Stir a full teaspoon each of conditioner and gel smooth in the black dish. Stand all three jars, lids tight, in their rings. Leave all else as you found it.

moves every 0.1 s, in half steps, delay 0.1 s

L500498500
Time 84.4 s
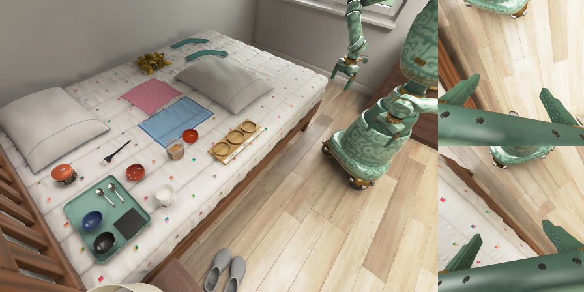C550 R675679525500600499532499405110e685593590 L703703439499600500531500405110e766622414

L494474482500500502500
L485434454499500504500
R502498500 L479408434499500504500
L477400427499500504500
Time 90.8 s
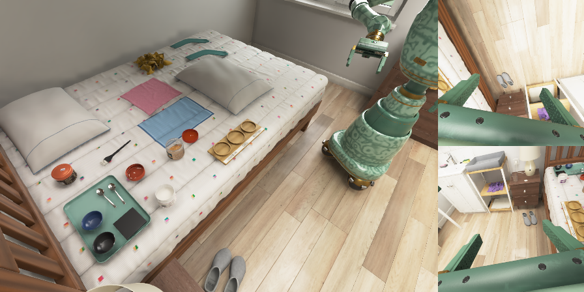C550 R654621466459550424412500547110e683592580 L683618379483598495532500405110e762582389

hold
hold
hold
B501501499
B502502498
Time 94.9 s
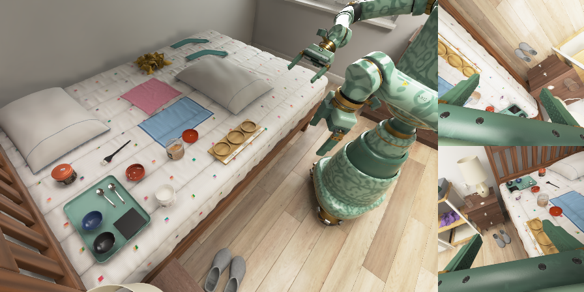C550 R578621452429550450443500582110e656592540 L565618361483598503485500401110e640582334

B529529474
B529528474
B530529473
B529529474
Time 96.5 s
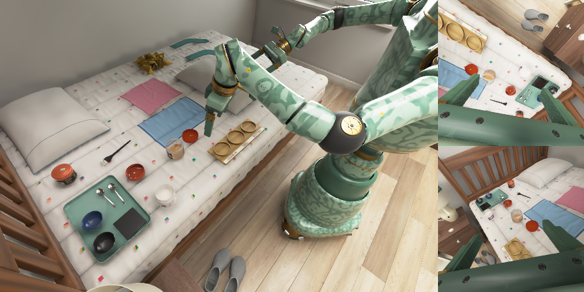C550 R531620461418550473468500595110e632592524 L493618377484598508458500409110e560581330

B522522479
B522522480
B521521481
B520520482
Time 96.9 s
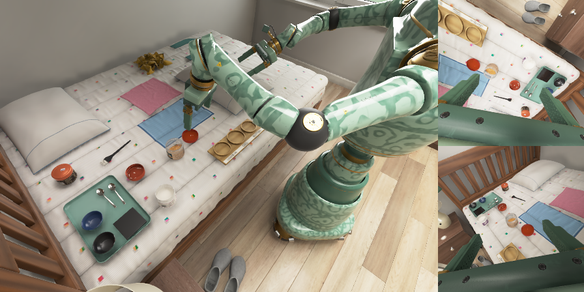C550 R522620464416550478474500597110e627592521 L479618383485598509452500412110e543581333

B519519483
B519518484
B517517484
B516516485
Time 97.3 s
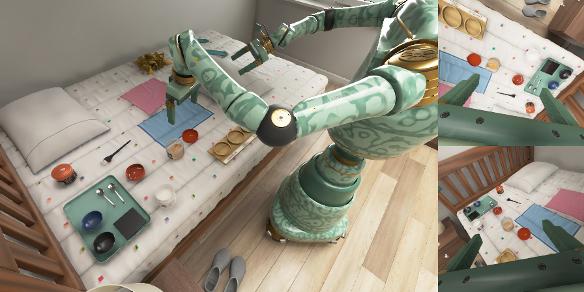C550 R514621468415550482480500598110e620592519 L466618390485598509448500415110e525581336

B515515486
B515514487
B513513488
B512513489
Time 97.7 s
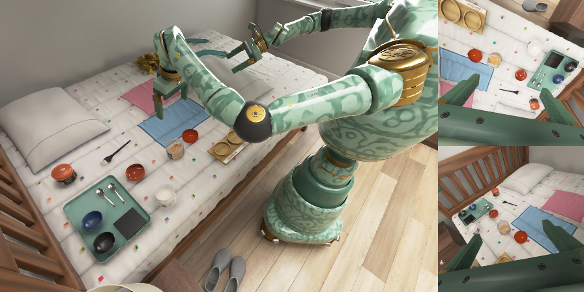C550 R508621471414550486484500599110e617592518 L457618395486598510444500417110e514581339

B511511490
B510510491
B508509492
B507508493
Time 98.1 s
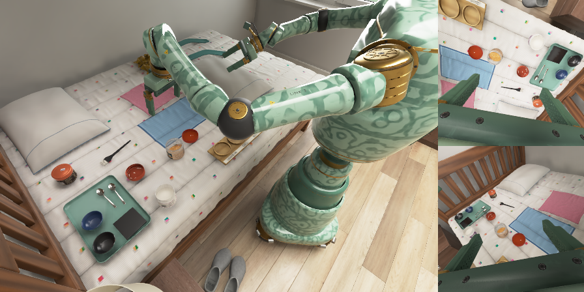C550 R504621474414550488486500599110e614592517 L451618399486598510442500419110e506581341

B506506495
B505505496
B504504496
B503503497
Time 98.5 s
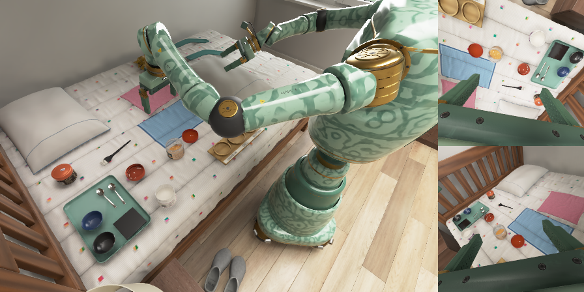C550 R502621475414550489488500599110e613592516 L448618400486598511441500419110e502581342

hold
hold
B501501499
hold
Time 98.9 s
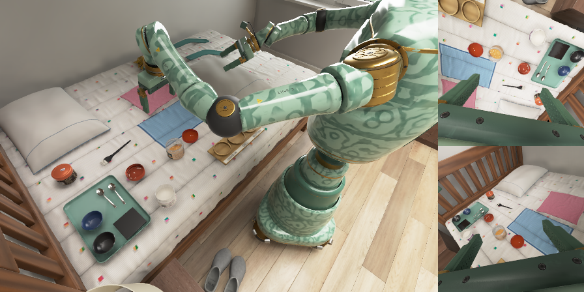C550 R502620475414550490488500599110e612592516 L448618401486598511441500420110e502582342

B502502499
B503502498
B503503497
B503504496
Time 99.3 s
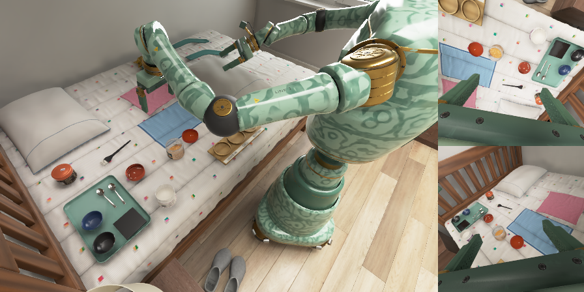C550 R501621475414550490489500599110e612592516 L446618402486598511440500420110e500582342

B504505496
B505505496
B506505495
B506506494
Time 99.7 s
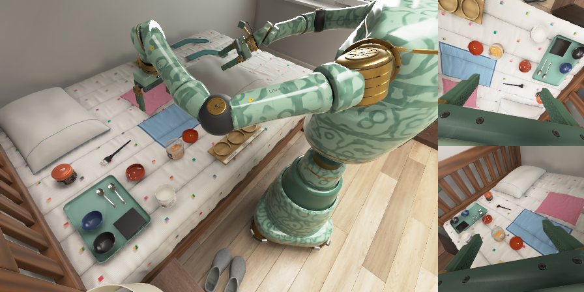C550 R499621476414550491490500599110e610592516 L443618403486598511439500421110e496582344

B506506494
B506507494
B507507494
B508507494
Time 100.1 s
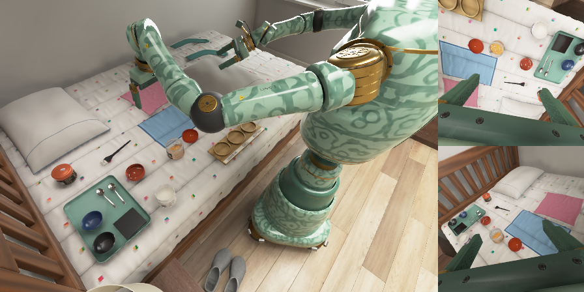C550 R496620478414550493492500600110e609592515 L440618406487598511438500422110e491581345

B508508493
B507508493
B507508493
B508508493
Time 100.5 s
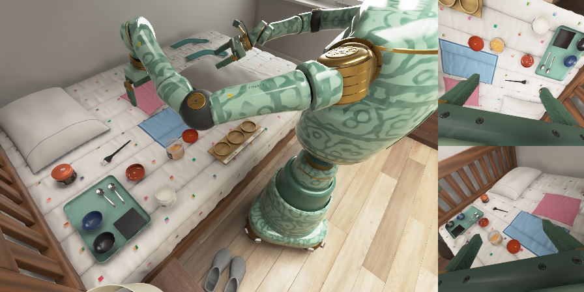C550 R494621480413550494493500600110e607592515 L436618409487598511436500423110e487582347

B508508493
B508508493
B507507493
B507507493
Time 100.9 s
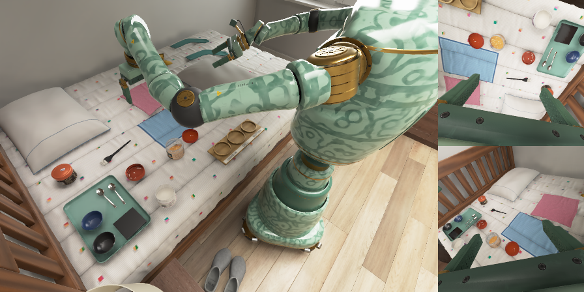C550 R491621482413550496496500600110e605592515 L431618412487598512435500424110e481582349

B507507494
B507507494
B507507494
B506506494
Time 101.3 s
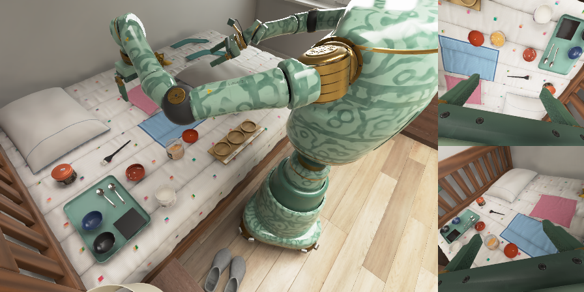C550 R488621484413550498498500600110e602592514 L427618415487598512433500426110e475582352

B505505495
B505505496
B505505496
B504504496
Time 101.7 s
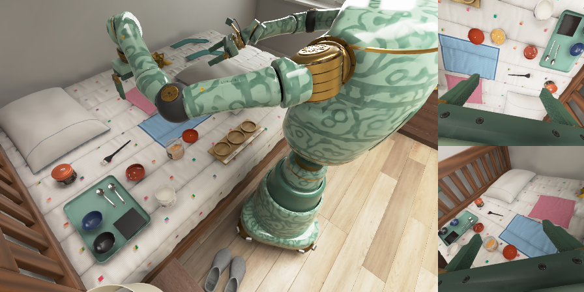C550 R487620485413550499499500600110e601592514 L425618417487598512432500426110e472581353

B503503497
B502503498
B502502498
hold
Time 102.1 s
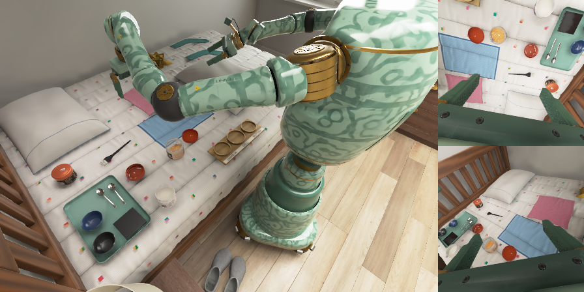C550 R486620486413550500500500600110e600592514 L423618419487598512432500427110e470582354

hold
hold
hold
hold
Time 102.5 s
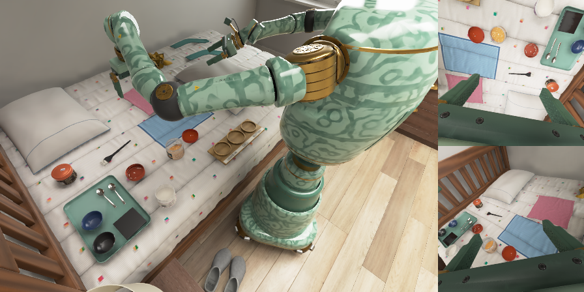C550 R485620486413550500500500600110e600592514 L423618419488598512431500427110e469582354

hold
hold
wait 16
B500502499
B500509493
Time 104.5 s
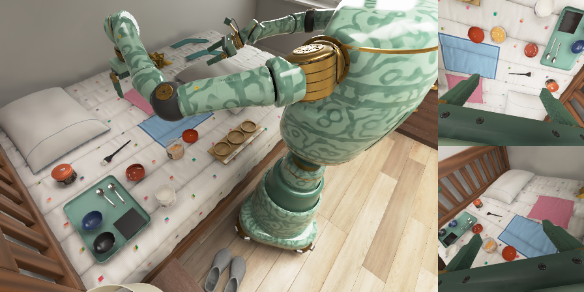C550 R485621486413550500500500600110e600592514 L423618419488598512431500427110e469582354

B500521485
B500533478
B500539474
B500539473
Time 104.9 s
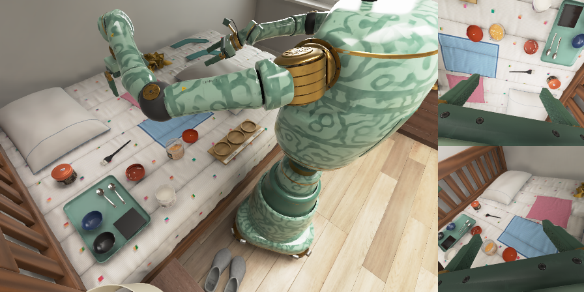C550 R483620484413550504505500600110e599592508 L417618420488598513428500431110e462582353

B500532477
B500522485
hold
hold
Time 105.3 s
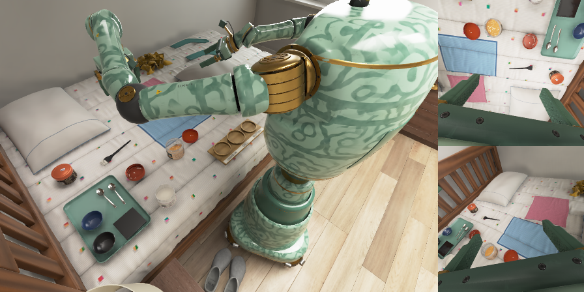C550 R480621481414550509510500599110e597592498 L410618421489598513424501435110e451582352

hold
hold
hold
hold
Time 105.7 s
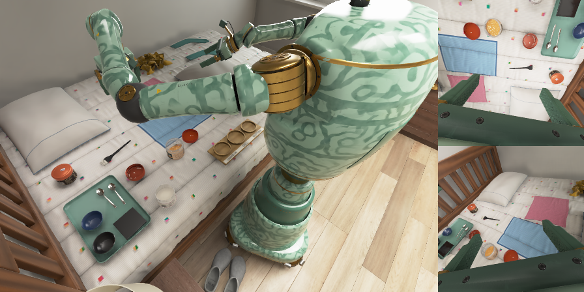C550 R480621481414550509510500599110e597592497 L410618421489598513424500435110e450582352

hold
hold
R500502500 L500502500
R500510500e499504504 L500510500e498508500
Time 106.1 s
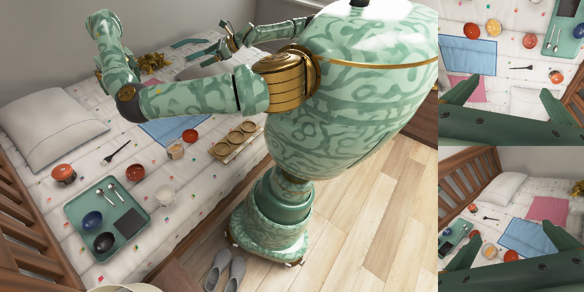C550 R480621482414550509510500599110e597592497 L411618421489598513424500435110e450582352

R500520498e496512507 L500520500e497518497
R502530500e496522509 L500530500e495528497
R500538500e496530509 L500538500e493534496
R500544500e496538509 L500544498e493540496
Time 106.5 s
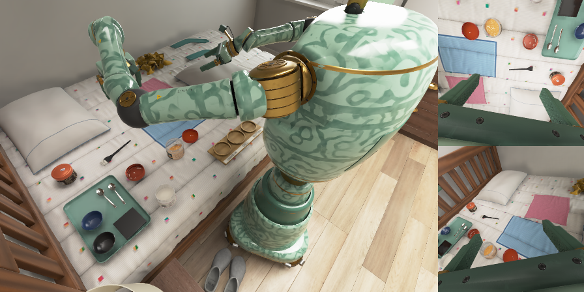C550 R480626482414550509511500599110e597595498 L410624422489598513424500435110e450585352

R500552500e496544509 L502550500e493544496
R502550500e496544509 L500550500e493544496
R500544500498500500500e496542509 L500544500e492540498
R500538500e496540509 L500538498e492538498
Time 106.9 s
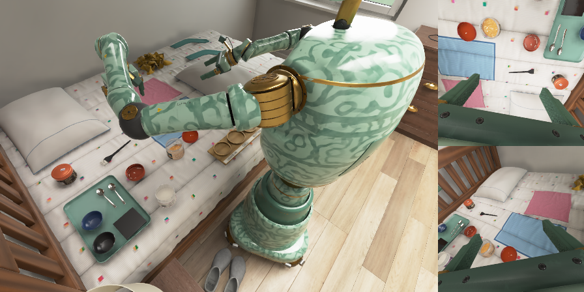C550 R480637482414550509511500599110e596604500 L410634422489598513424500435110e448594351

R500536498e496540511 L502536498e492536498
R500540498e496542511 L502540500498500498500e490538498
R500544500e496546511 L500544500e490542500
R500544500e496546511 L500544500500500500500e491544496
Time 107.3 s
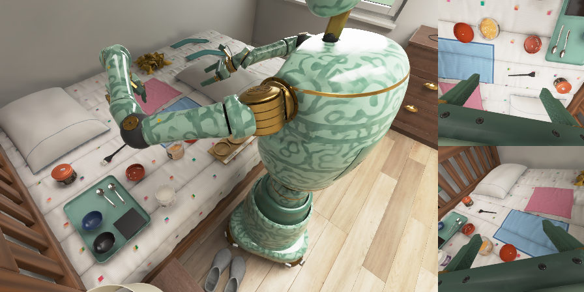C550 R480646482414550509510501599110e595612503 L411643422490599513424501435110e446602350

R500540500e496544511 L500540500e491542496
R502540498e496544511 L500540498e491540496
R502540498e496546511 L502540500e490540498
R500544500e496548511 L502544500e490542498
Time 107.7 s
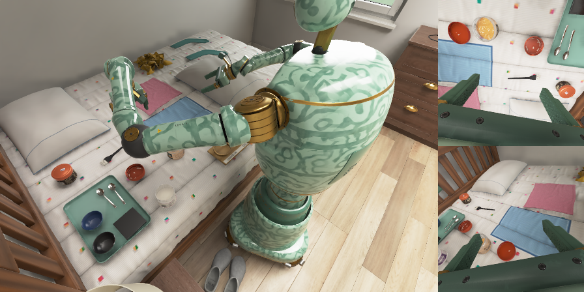C550 R480656482414550509510501599110e594625506 L410653422489599513424500435110e444614349

R500540500e494546511 L500540498e491540496
R500538500e493544513 L500538498e490538498
R500538498e493544513 L500538500e490538498
R500542498e493548513 L500542500e490540498
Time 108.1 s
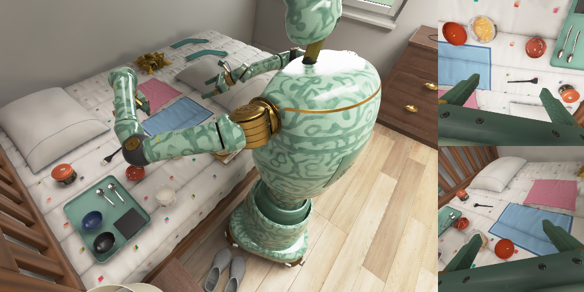C550 R480665482414550509510501599110e593634508 L410662422489599513424500435110e442622348

R500540500e493548513 L500542500e490540498
R500542500e493548513 L502542498e491542496
R502540500e493548513 L502540498e491540496
R502540498e493548513 L500538498e490538498
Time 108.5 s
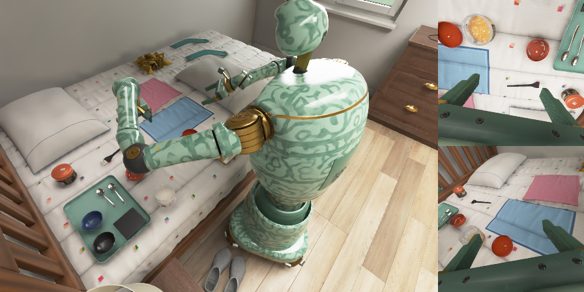C550 R480673482414550509510501599110e591642510 L410671422489599513424500435110e440629348

R500540498e493548513 L500538498e490538498
R500538498e491548512 L502540500e490538498
R500536500e493548513 L500538500e491538496
R502534500e493546515 L500534498e491536496
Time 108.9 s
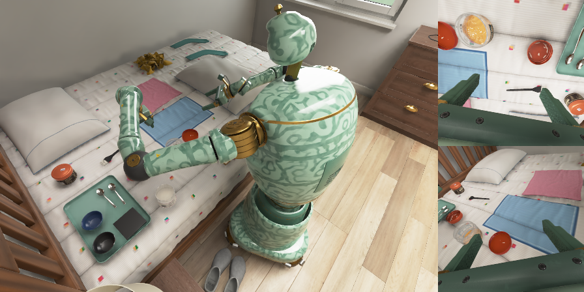C550 R480681482414550509510501599110e590652513 L410679422489599513424500435110e438637347

R500526500e490542516 L502526498e491534496
R500516498502500500500e491530512 L502518498e493526496
R500508498e494516507
R503500497e500502502 L502500498502500500500
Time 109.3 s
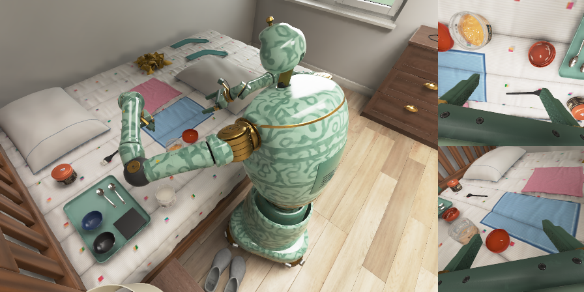C550 R480687482414550509510500599110e588661516 L410684422489599513424500435110e437644346

L502500498
hold
hold
hold
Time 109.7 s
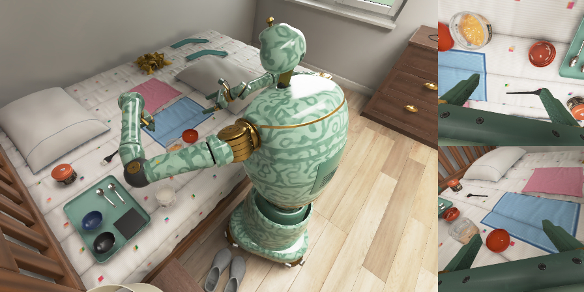C550 R480686482414550509510500599110e588661516 L411684421489598514424501435110e437644345

R479518455501502506500 L483526455498498500487
R460536410502504511500 L466554413498496500474
R449544385501504513500 L454566390
R451542387503506515500 L456562392502498502486
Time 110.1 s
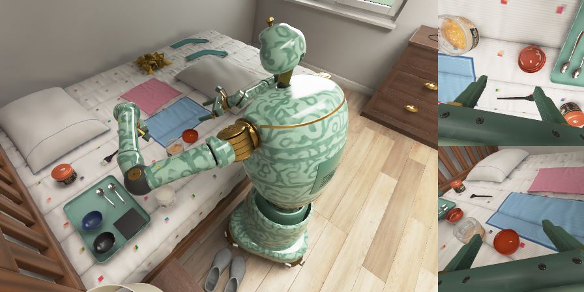C550 R474692470412546511512500599110e581668511 L406692410489599513425500433084e439644338

R455542388503506515500 L459560395500496502500
R453542386501506513500 L458562393500496500487
R453544387501504513500 L458562393500496500500
R454546392501504515500 L458562393500496502487
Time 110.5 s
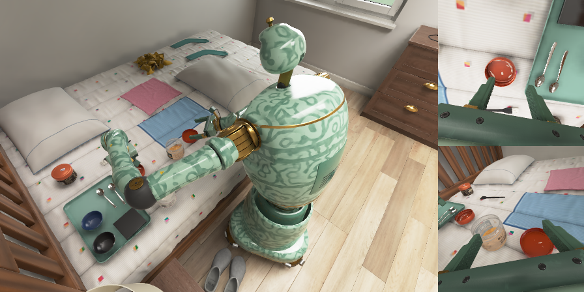C550 R463702444408536516517500599110e564687486 L395707385489599513427500431057e446636323

R465560415502504511500 L458562393500496502500
R478568440501502506500 L460558399
R490546469501500504500 L475536437498498500500
R499518487 L492512478
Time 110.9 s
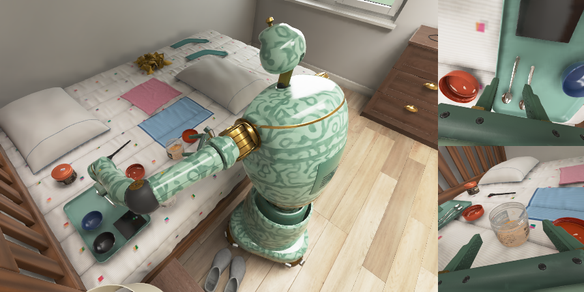C550 R457714431407531518519500598110e560692472 L387719365488599512429500430044e448635320

hold
L502498500500500502500
hold
hold
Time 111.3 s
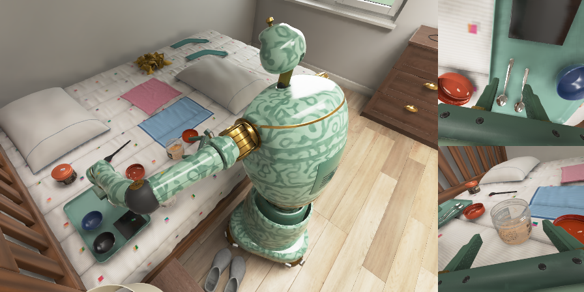C550 R457714430407531518519500598110e560692471 L387719365488599512429499430044e448634320

R474508507
R446516513
R433520514
R436520513
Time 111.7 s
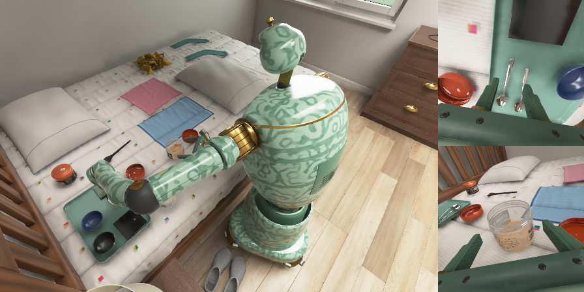C550 R449717432407531518519500598110e556690470 L387719365488599512429499430044e448634320

R446516511
R459512508
R479506504
hold
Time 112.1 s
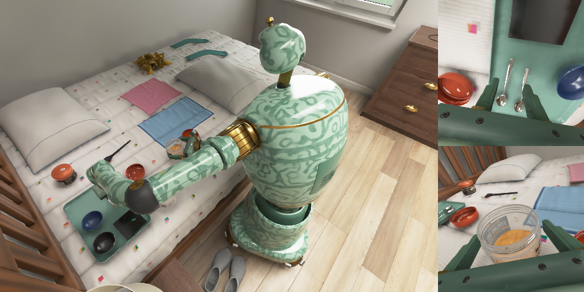C550 R439720434407531518519500598110e548685464 L387719365488599512429499430044e448634320

hold
hold
R507500497
R511500496500500500460
R509498498500500500460
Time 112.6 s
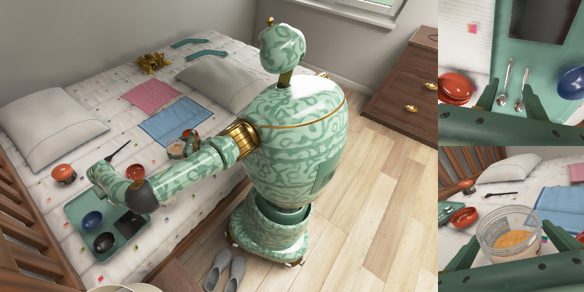C550 R440720434407531518519500598109e549686464 L387719365488599512429499430044e448634320

R502498500500500500474
hold
hold
hold
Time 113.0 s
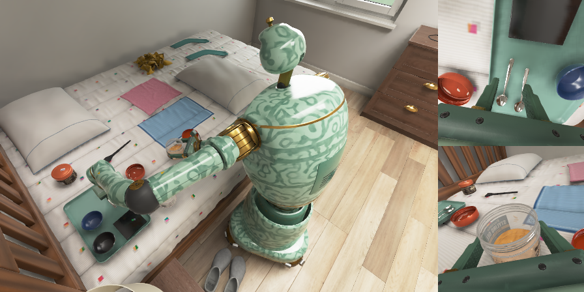C550 R440720434407531518519500598092e549686464 L387719365488599512429499430044e448634320

L498524508500502500478
L495548515
L495552513500502500500
L499540506
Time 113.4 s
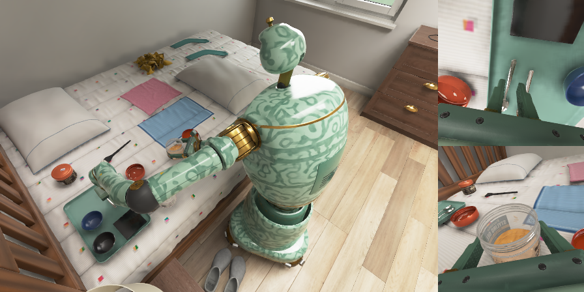C550 R440720434407531518519500598092e549686464 L387725367488599512428500431022e447638322

L500528502
L500520500
L500510500
hold
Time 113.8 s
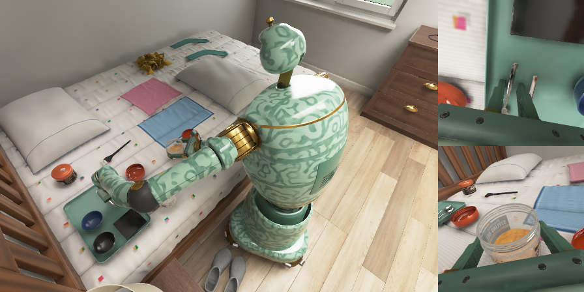C550 R440720434407531518519500598092e549686464 L386730368488599512428500431022e446643325

hold
L502502498
L502498498500500500478
L500496500
hold
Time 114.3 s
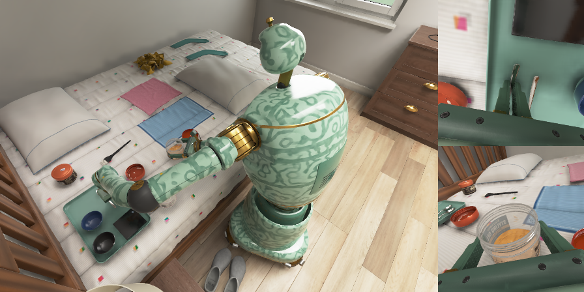C550 R440720434407531518519500598092e549686464 L386730368488599512428500431007e446642324

L500498500
hold
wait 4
L502496498
hold
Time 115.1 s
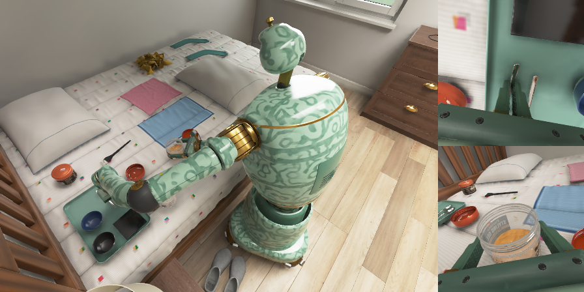C550 R440720434407531518519500598092e549686464 L386730368488599512428500431006e446642324

hold
L500498500
hold
R502494498 L500494500
R502466498e494490517 L502470500
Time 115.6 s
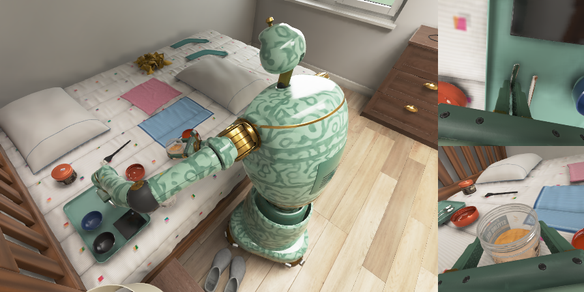C550 R440720434407531518519500598092e549686464 L386730368488599512428500431006e446642324

R501436504504502501500 L507444508500504500500
R503436525529508500500 L533436536504518501500
R504452548553512499500 L563444567506534501500
R506460557566516500500 L578450582508542502500
